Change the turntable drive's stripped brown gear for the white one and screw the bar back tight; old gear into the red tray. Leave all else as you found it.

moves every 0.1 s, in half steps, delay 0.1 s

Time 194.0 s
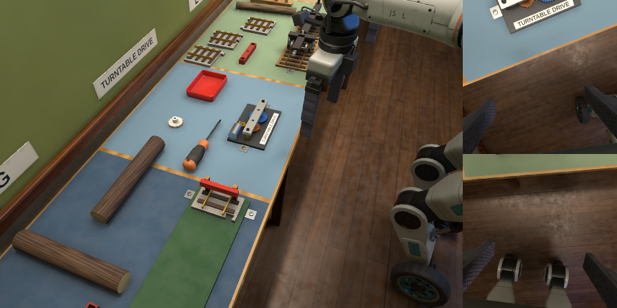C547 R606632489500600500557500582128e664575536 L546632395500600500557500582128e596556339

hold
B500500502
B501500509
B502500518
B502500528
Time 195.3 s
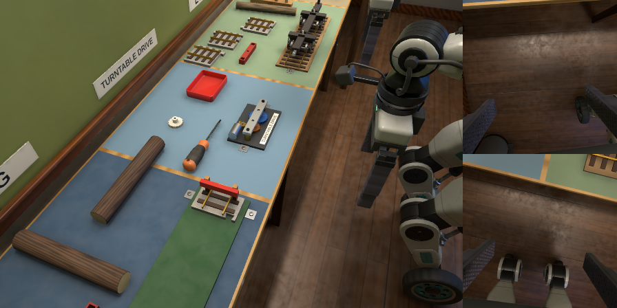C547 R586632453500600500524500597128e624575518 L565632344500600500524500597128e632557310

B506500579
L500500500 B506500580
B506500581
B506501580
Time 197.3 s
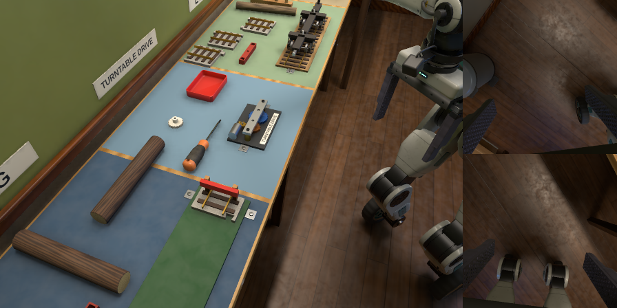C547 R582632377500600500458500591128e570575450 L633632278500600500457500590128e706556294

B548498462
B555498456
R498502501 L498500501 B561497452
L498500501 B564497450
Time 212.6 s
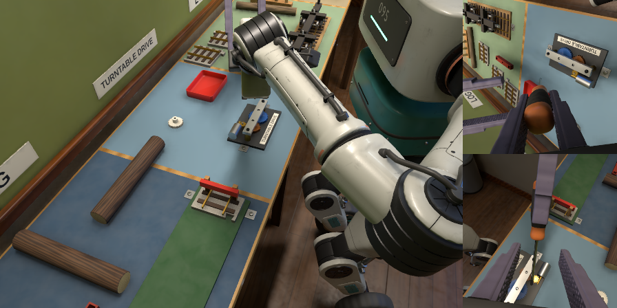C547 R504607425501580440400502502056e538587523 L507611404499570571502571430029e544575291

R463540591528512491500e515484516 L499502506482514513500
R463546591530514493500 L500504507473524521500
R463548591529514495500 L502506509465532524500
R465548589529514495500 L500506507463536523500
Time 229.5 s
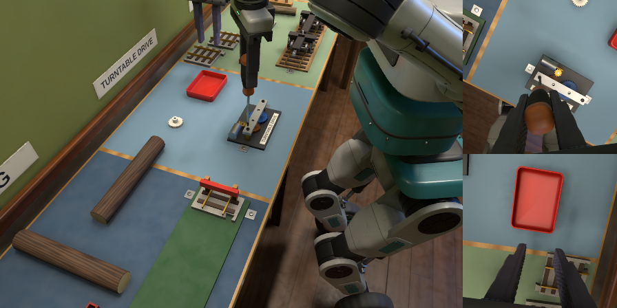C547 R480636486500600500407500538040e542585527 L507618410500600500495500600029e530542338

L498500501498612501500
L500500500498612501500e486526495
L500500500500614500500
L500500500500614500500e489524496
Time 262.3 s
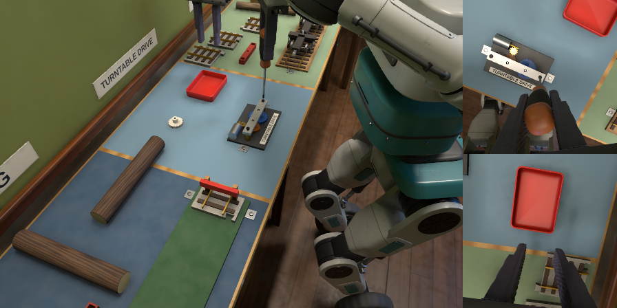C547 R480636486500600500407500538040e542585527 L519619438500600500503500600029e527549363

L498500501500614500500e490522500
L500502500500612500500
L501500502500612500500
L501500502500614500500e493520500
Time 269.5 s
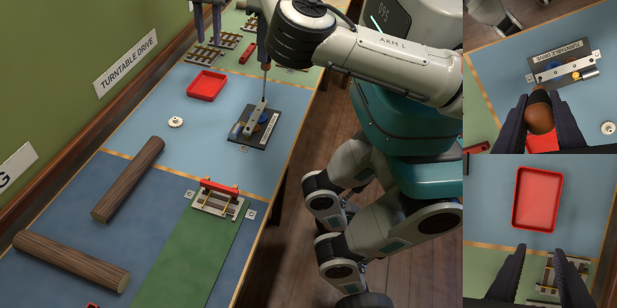C547 R480636486500600500407500538040e542585527 L519621438500600500456500410029e522563364

L501506502500390500500
L500506500500386500500e503488498
L498506501502386499500
L498506501500384500500
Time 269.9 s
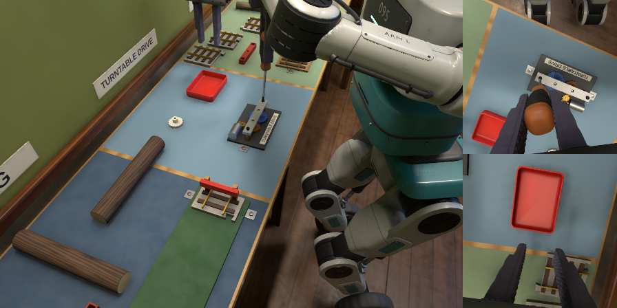C547 R480637486500600500407500538040e542585527 L519621438500600500536500407029e523561363

L501506502500384500500e506482501
L500506500500384500500
L500506500502386499500e505482496
L500506500502386499500
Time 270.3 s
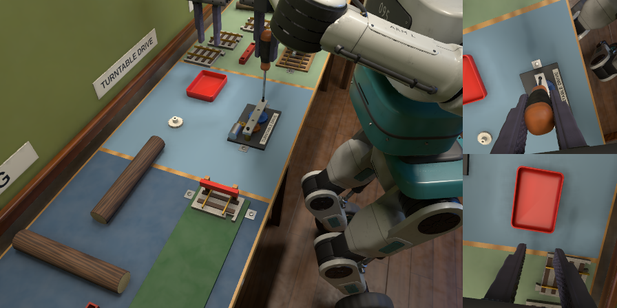C547 R480636486500600500407500538040e542585527 L518620438500600500594500467029e524557363

L501506502500384500500
L501506502499384498500
L500506500500386500500
L500506500502386499500
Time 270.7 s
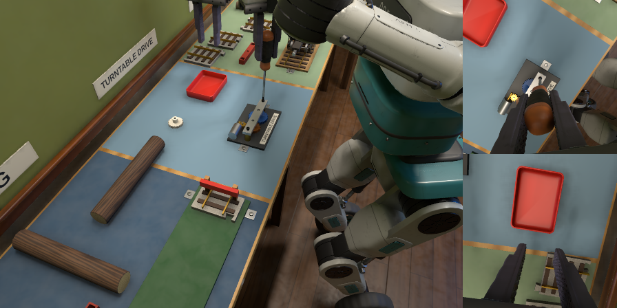C547 R480636486500600500407500538040e542585527 L519620438500600500587500549029e525553363

L500506500502384499500e508480501
L501506502500384500500
L501506502500384500500
L500506500500386500500e512474503
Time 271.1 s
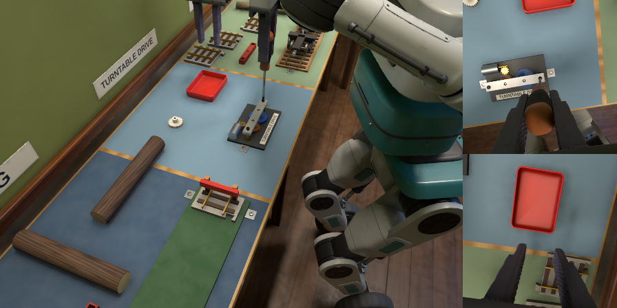C547 R480636486500600500407500538040e542585527 L519620438500600500519500598029e528549364

L500506500502386499500
L501506502500384500500e516472505
L501506502500384500500
L501506502500392500500e519474508
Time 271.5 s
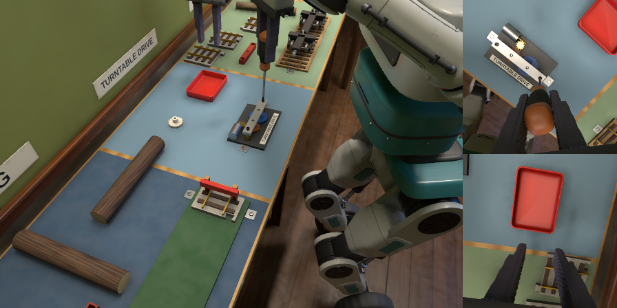C547 R480636486500600500407500538040e542584527 L519620438500600500439500579029e531543365

L501506502500432500500
hold
hold
hold
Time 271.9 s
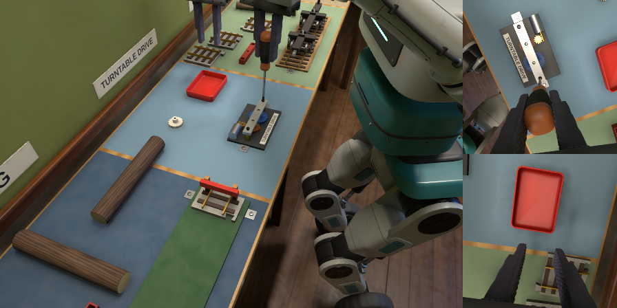C547 R480636486500600500407500538040e542585527 L519620438500600500418500558029e533540366

L500494500500502500500
L500486500500512500500
L500486500500548500500
L500494500500586500500e487518492
L500498500500604500500
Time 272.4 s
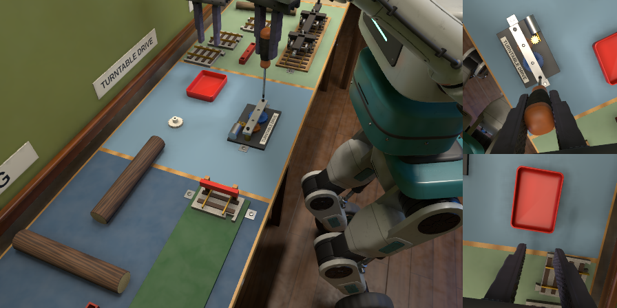C547 R480636486500600500407500538040e542585527 L519618438500600500436500577029e531542365

L500500500500610500500e484526495
L500500500500612500500
L500500500500612500500e486526498
L498502501500614500500
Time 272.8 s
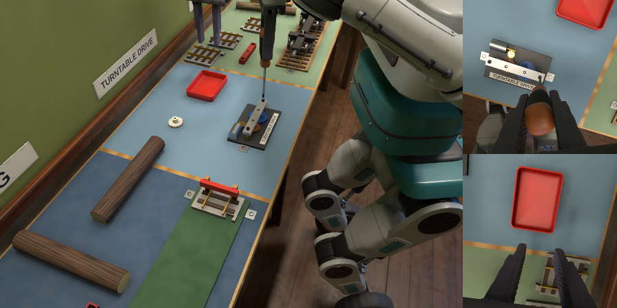C547 R480636486500600500407500538040e542585527 L519618438500600500513500599029e528548363

L498500501500614500500e489524498
L500500500500612500500
L500500500500612500500e493518500
L500502500500614500500
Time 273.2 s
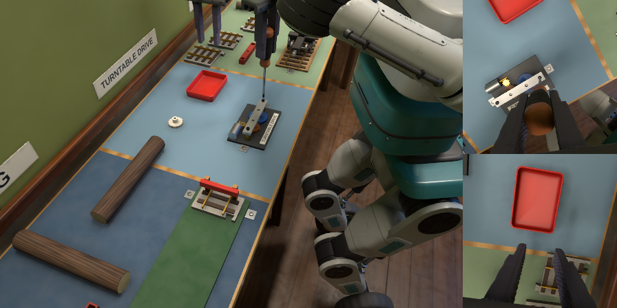C547 R480636486500600500407500538040e542585527 L519618438501600500584499555029e525553363

L501500502501614502500
L501500502501614502500e494516502
L500500500498612501500
L500500500498612501500
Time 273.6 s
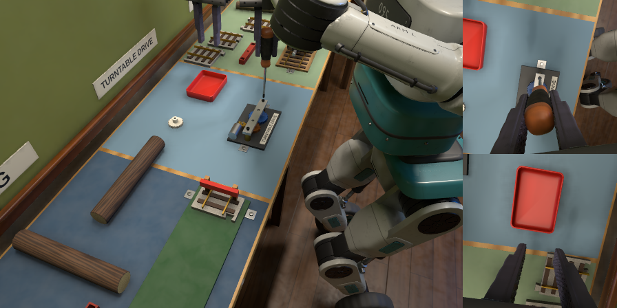C547 R480636486500600500407500538040e542585527 L518618438500600500596500472029e524558364

L501500502500614500500e494518499
L500500500500614500500
L502500499500614500500
L502500499500612500500e497512500
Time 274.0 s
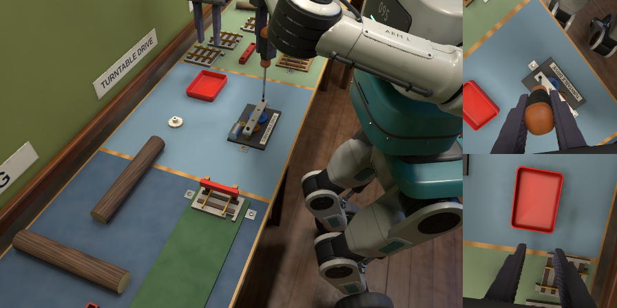C547 R480636486500600500407500538040e542584527 L519619438500600500542500409029e523562364

L500500500500612500500
L500500500500614500500
L500502500502606499500e497510500
L500510500502566499500
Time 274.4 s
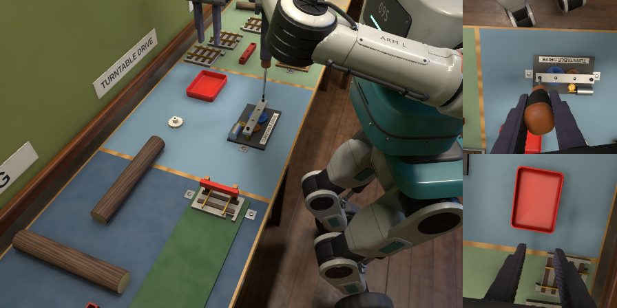C547 R480636486500600500407500538040e542585527 L519619438500600500460500408029e522565365

L500516500500516500500
L501512502500456500500
L500506500500410500500
L500506500500390500500
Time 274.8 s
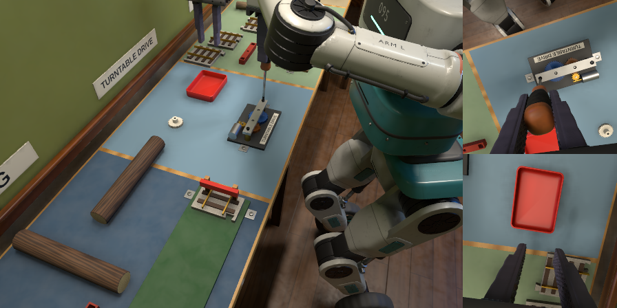C547 R480636486500600500407500538040e542585527 L519620438500600500464500407029e522565364

L500506500500384500500e503486498
L500506500500384500500
L500506500500384500500
L500506500500384500500e503486498
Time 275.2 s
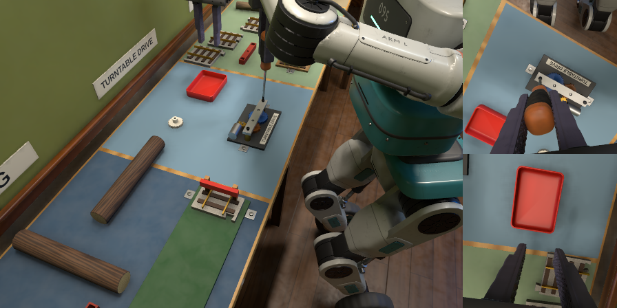C547 R480636486500600500407500538040e542585527 L519620438500600500546500411029e523562364

L500506500499386498500
L500506500500386497500e504482499
L500506500500384500500
L500506500500384500500
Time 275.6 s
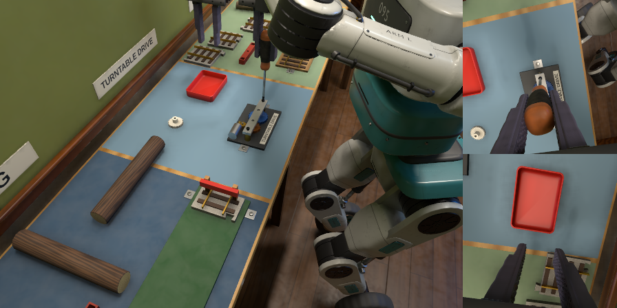C547 R480636486500600500407500538040e542585527 L518620438500600500597500477029e524558363

L500506500500386500500e507480500
L500506500502384499500
L500506500500384500500
L501506502500386500500e508480501
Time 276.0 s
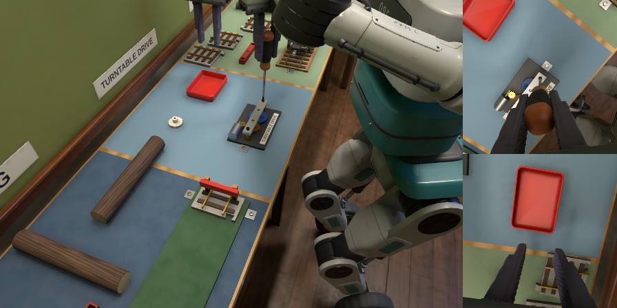C547 R480636486500600500407500538040e542585527 L518620438500600500581500559029e525554363

L500506500500384500500
L500506500502384499500e510476500
L500506500502386499500
L501506502500386500500e514474505
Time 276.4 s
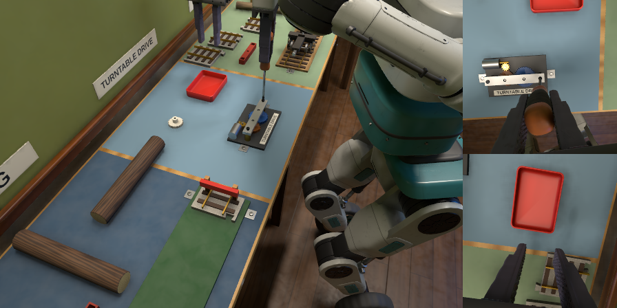C547 R480636486500600500407500538040e542585527 L518620438500600500509500600029e527549363

L501506502500384500500
L501506502500384500500e516472505
L501506502500392500500
L501506502500432500500
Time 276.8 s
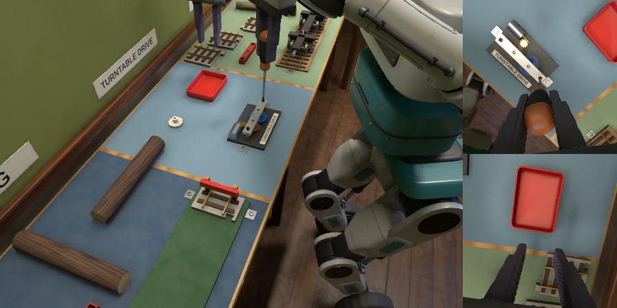C547 R480636486500600500407500538040e542585527 L519620438500600500431500573029e531543365

hold
L500506500502494499500
hold
hold
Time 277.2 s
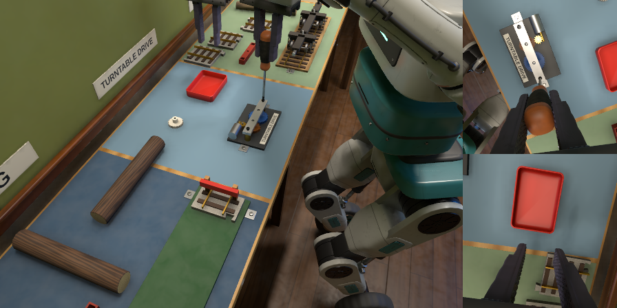C547 R480636486500600500407500538040e542585527 L519620438500600500418500557029e531542365

L501494502500502500500
L501486502500514500500
L500486500500548500500e496504495
L499494498500584500500e491514494
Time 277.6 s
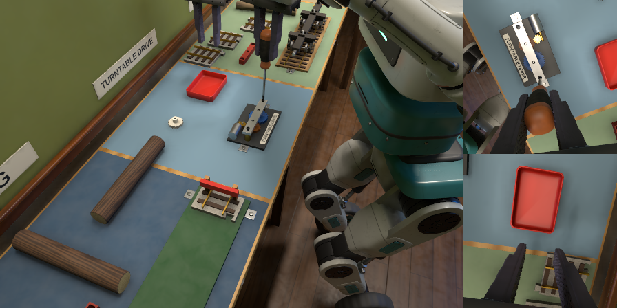C547 R480637486500600500407500538040e542585527 L519619438500600500424500565029e531543365

L500498500500604500500
L500500500500612500500
L500500500500614500500e486526495
L500500500500612500500
